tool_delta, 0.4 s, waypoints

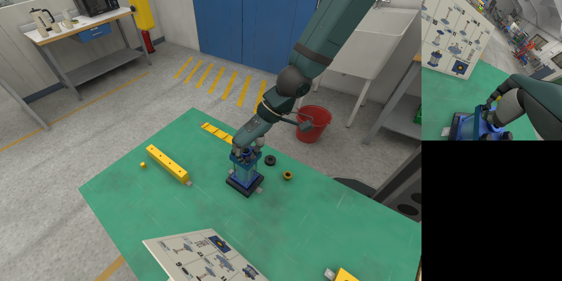R 57 462 359, 0 100 0, -96 0 -28, 8, tips 13 30 124, 17 62 126, 7 44 71. Base. Camera 645, -8 72 69, 99 11 0

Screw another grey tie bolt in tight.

R500500500500500499492t495513499i507487497m500500499 B500500500
